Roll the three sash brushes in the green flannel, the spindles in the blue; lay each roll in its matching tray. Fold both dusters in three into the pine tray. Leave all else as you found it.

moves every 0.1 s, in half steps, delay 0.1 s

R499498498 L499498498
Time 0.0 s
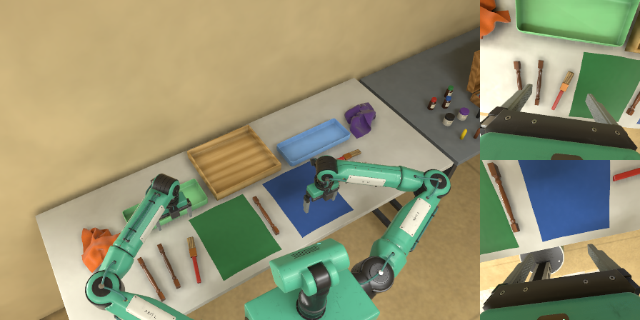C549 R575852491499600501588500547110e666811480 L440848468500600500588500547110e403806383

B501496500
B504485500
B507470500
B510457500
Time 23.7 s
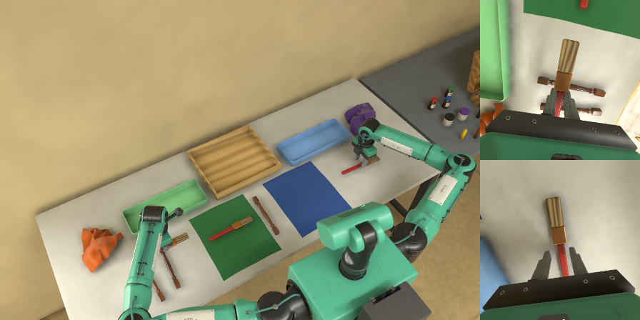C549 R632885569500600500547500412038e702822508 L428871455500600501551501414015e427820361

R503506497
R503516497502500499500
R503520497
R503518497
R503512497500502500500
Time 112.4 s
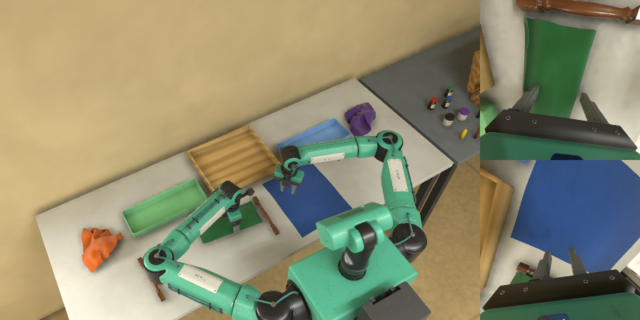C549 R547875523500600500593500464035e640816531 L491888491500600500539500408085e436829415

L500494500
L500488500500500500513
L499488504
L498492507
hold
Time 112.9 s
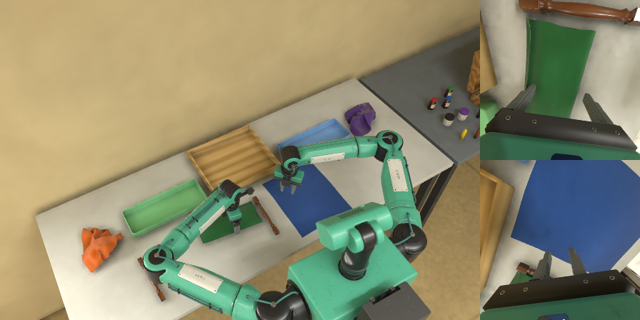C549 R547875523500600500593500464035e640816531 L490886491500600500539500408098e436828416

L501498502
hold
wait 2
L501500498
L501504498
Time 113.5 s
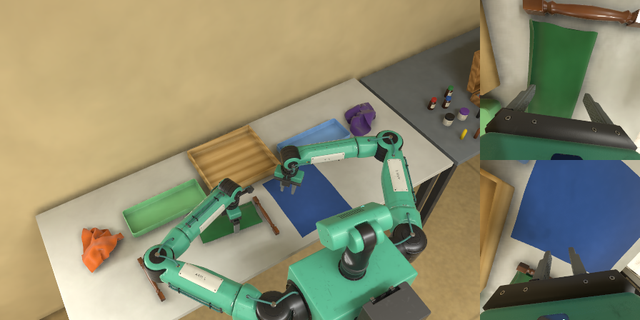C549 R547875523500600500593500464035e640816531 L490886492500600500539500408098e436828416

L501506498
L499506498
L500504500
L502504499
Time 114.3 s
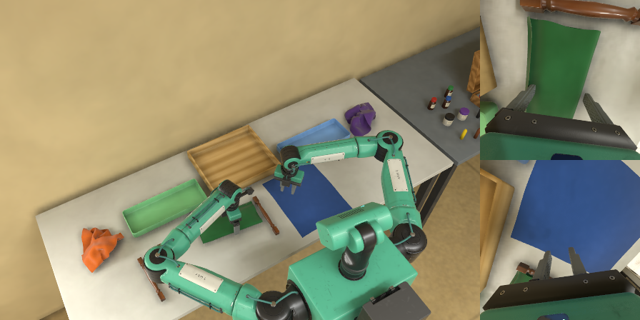C549 R547875523500600500593500464035e640816531 L490889492500600500539500408098e436830416

L500506500
L500504500
L501502498
hold
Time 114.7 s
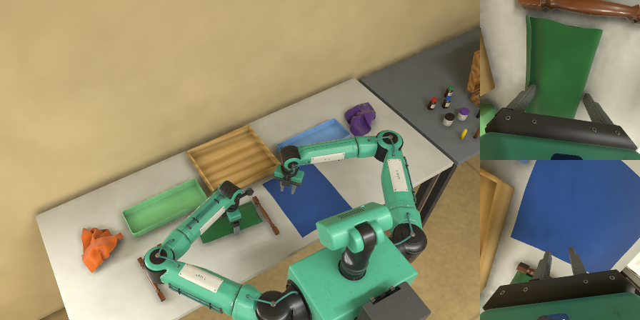C549 R547875523500600500593500464035e640816531 L490890492500600500539500408098e436830416

hold
hold
L502498499500500500494
hold
hold
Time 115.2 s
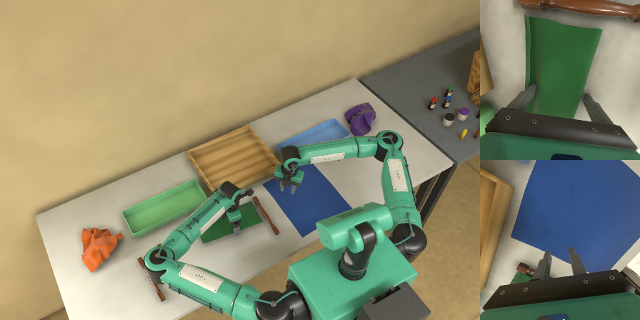C549 R547875523500600500593500464035e640816531 L490890492500600500539500408092e436830416

L499498498
L499498498500500500494
hold
hold
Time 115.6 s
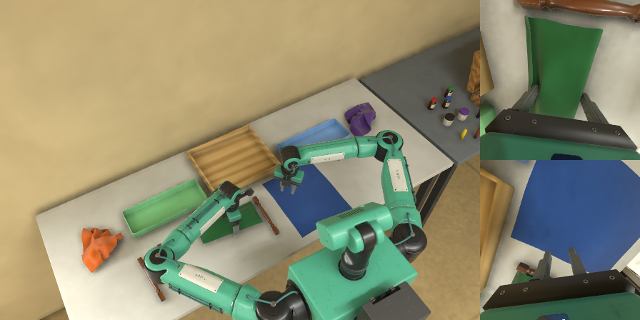C549 R547875523500600500593500464035e640816531 L490890492500600500539500408086e436830416

hold
L501498498500500500494
hold
hold
L502498499
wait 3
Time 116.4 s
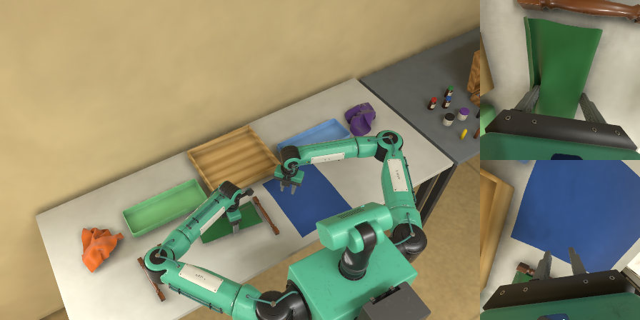C549 R547875523500600500593500464035e640816531 L490890492500600500539500408080e436830416

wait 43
L501498498500500500494
hold
hold
hold
L502498499500500500493
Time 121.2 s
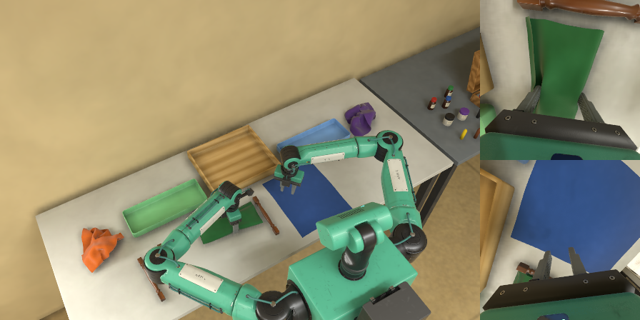C549 R547875523500600500593500464035e640816531 L490890492500600500539500408075e436830416

hold
hold
L499500498
L499500498500500500490
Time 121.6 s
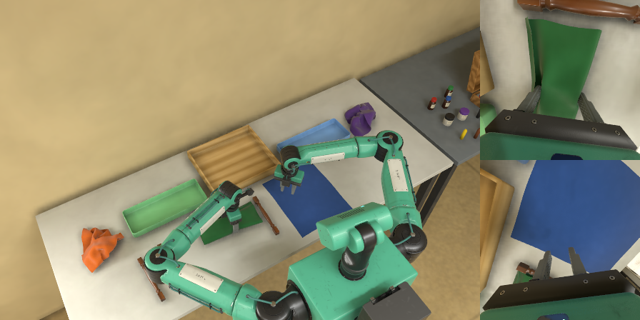C549 R547875523500600500593500464035e640816531 L490890492500600500539500408074e436830416

hold
hold
hold
hold
hold
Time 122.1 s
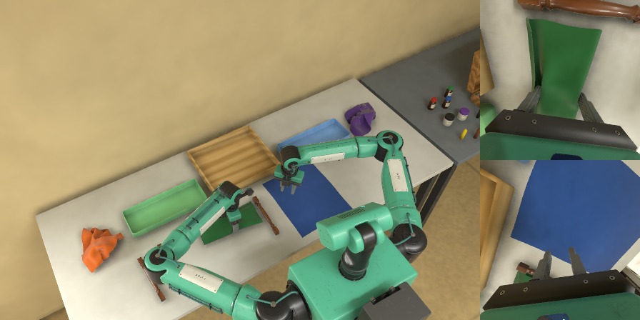C549 R547875523500600500593500464035e640816531 L490890492500600500539500408074e436830416

hold
hold
hold
hold
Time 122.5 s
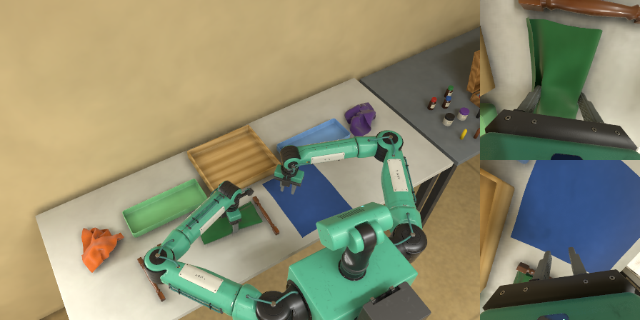C549 R547875523500600500593500464035e640816531 L490890492500600500539500408074e436830416

hold
hold
hold
hold
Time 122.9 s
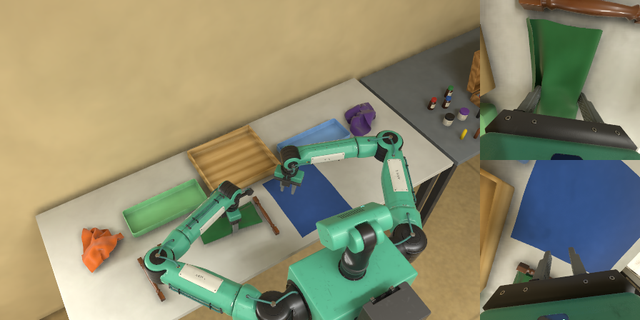C549 R547875523500600500593500464035e640816531 L490890492500600500539500408074e436830416

hold
L503494497
L501488498
L501480496
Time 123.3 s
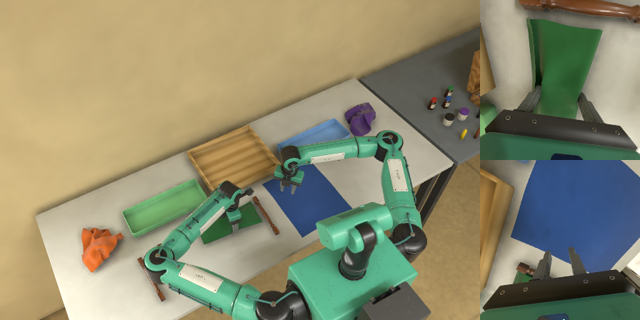C549 R547875523500600500593500464035e640816531 L490889492500600501539501408073e436830416

L498472499498500501490
L496466499500500500490
L495464497500500500490
L493466498
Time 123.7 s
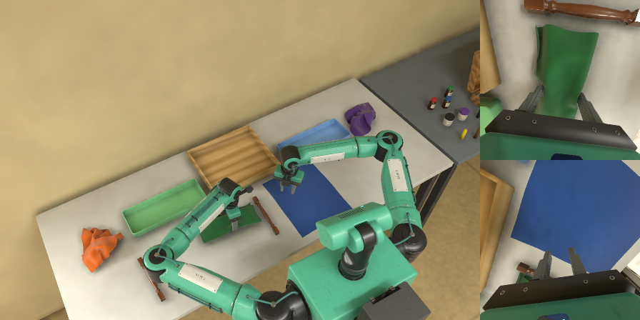C549 R547875523500600500593500464035e640816531 L489884492500600500539500408071e436827415

L494466500
L493466498
L493468498e498482501
L496474499e500486500
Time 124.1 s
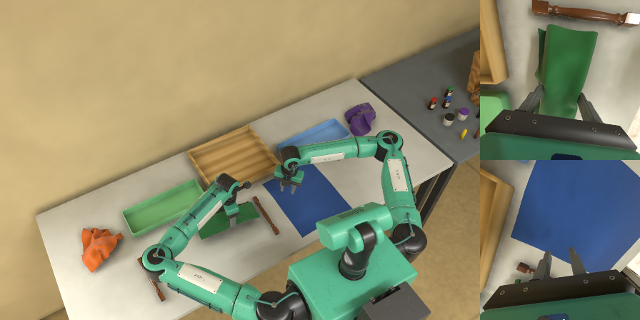C549 R547875523500600500593500464035e640816531 L487877492500600500539500408071e435824414

L498480499e500490500
L499488498
hold
hold
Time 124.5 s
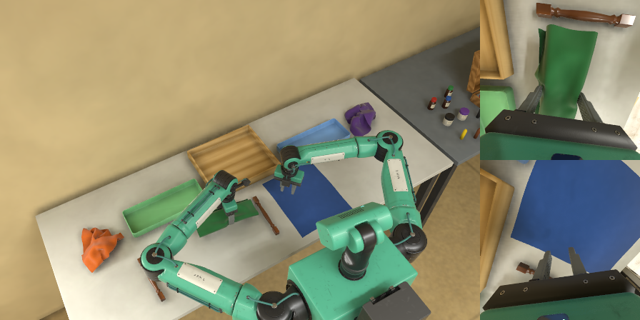C549 R547875523500600500593500464035e640816531 L487874492500600500539500408071e435823414

hold
hold
L496492499500492500500
L487486500500482500500
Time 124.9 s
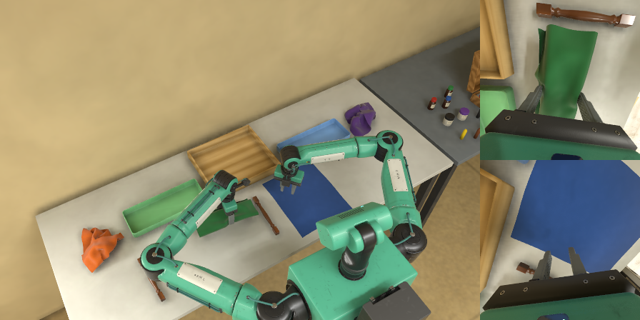C549 R547875523500600500593500464035e640816531 L486873492500600500541500409071e435822414

L479478500500472500500
L473472502500466500500
L468470504500464500500
L466474504501462502500
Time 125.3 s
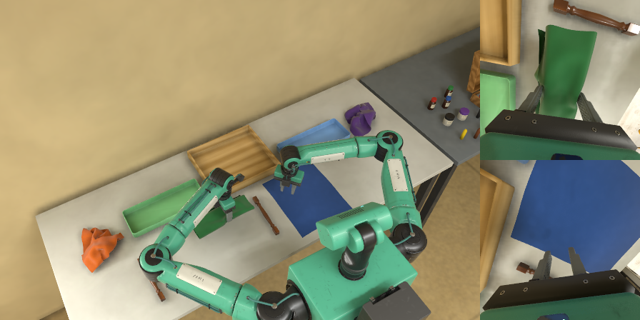C549 R547875523500600500593500464035e640816531 L482869493500600500558500419071e434821412

L466478504501462502500
L464482507500462500500
L467486508500462500500e499490496
L469490507500462500500
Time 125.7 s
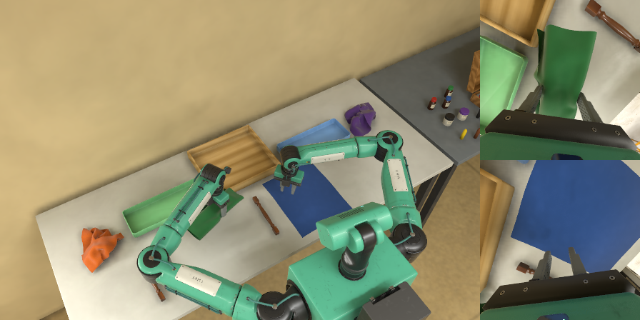C549 R547875523500600500593500464035e640816531 L473865494500600500581500441071e434819410

L469492507501462502500
L466494506500462500500
L464496507500462500500
L465496509500464500500
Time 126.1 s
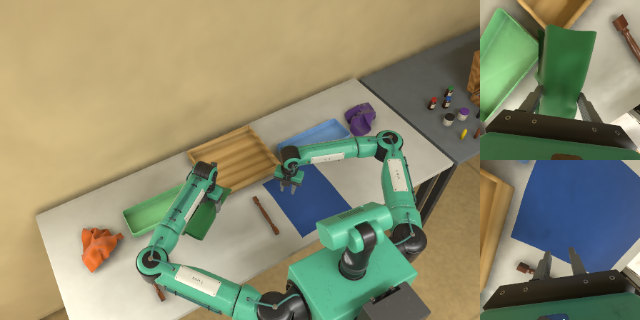C549 R547875523500600500593500464035e640816531 L466864496500600500594500466071e433818409

L465496509501464502500
L465496509501462502500
L463496509500462500500
L463496509500462500500e503492503
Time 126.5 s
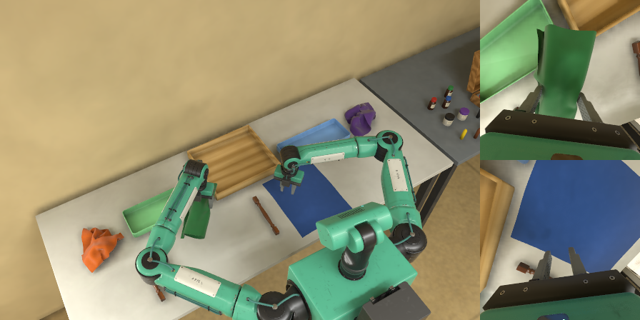C549 R547875523500600500593500464035e640816531 L457864499500600500600500493071e433819409

L465496509500462500500e501492504
L465494509501462502500
L465494509502464501500
L465500509500464500500
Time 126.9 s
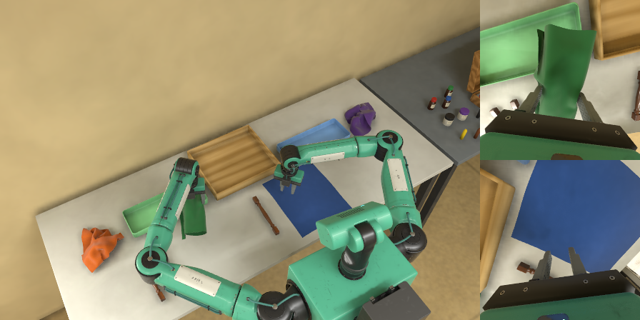C549 R547874523500600500593500464035e640816531 L450864500500600500598500518071e433818409

L466496512500462500500
L467496514500462500500
L467496514504462501500
L467496514506464500500
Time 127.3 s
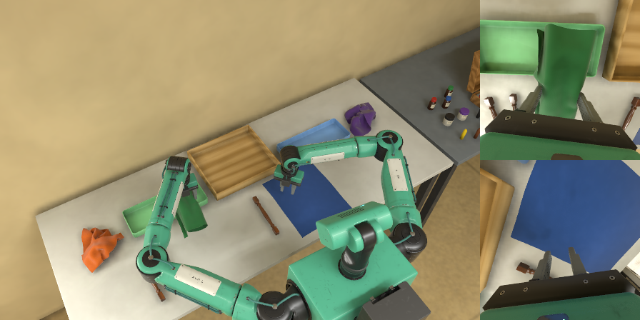C549 R547875523500600500593500464035e640816531 L443864503500600500590500544071e434818411

L465496517509464501500
L466496519509464501500
L468496520508464500500e505496511
L469496522510464499500
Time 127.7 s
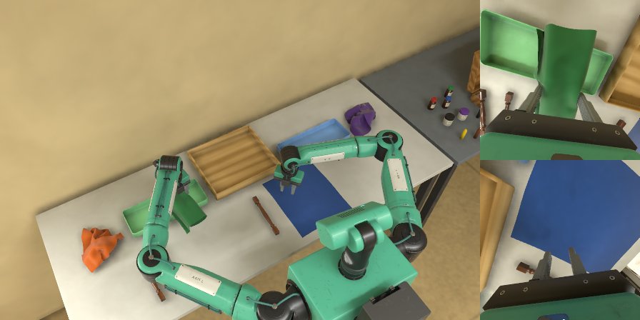C549 R547875523500600500593500464035e640816531 L435864507499600506575497566071e434818411

L469494522511464501500
L469496522511462501500
L467498523509462501500
L467498523509464501500
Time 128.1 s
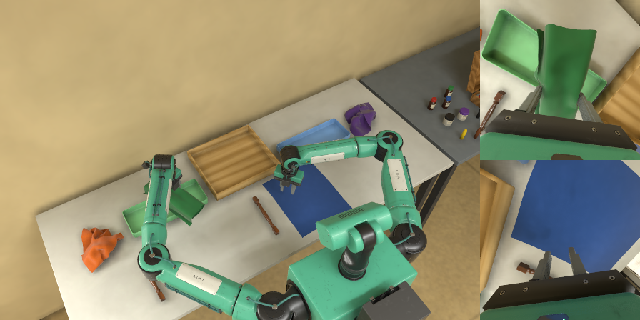C549 R547875523500600500593500464035e640816531 L427863513496599513551491586071e435818413

L469496522511464501500
L467496523511464501500
L468496520510464499500
L469496522511464501500e510496520
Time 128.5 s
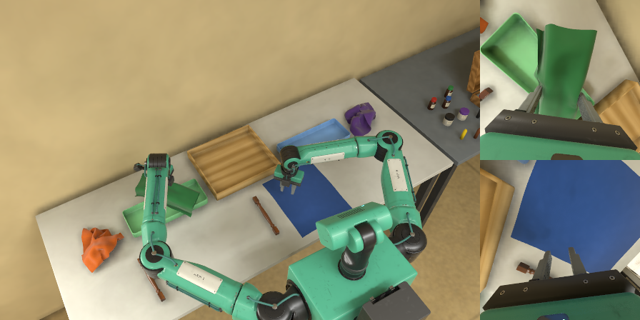C549 R547875523500600500593500464035e640816531 L420863518492598518526484595071e436819416

L471496521511464501500
L471496521511464501500
L473500521512464498500
L473502523516466499500
